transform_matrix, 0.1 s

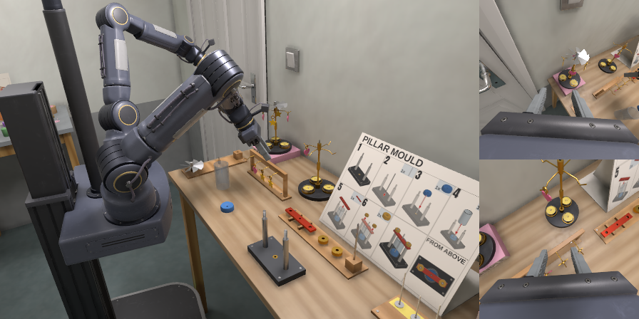R 525 -13 147, 48 -18 -86, -35 -94 0, 46. L 508 396 308, 68 -32 -66, -43 -90 0, 50. Camera 123 -1080 699, 24 86 -45, 95 -30 -6
right matrix: 0.803 -0.348 0.484 0.525 -0.298 -0.937 -0.180 -0.013 0.517 0.000 -0.856 0.147; gripper: 0.046
left matrix: 0.597 -0.428 0.678 0.508 -0.283 -0.904 -0.321 0.396 0.750 0.000 -0.661 0.308; gripper: 0.050

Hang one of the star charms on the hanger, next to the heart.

right matrix: 0.828 -0.189 0.528 0.505 -0.157 -0.982 -0.105 -0.016 0.538 0.004 -0.843 0.133
left matrix: 0.596 -0.428 0.679 0.508 -0.284 -0.904 -0.320 0.396 0.751 -0.002 -0.660 0.308
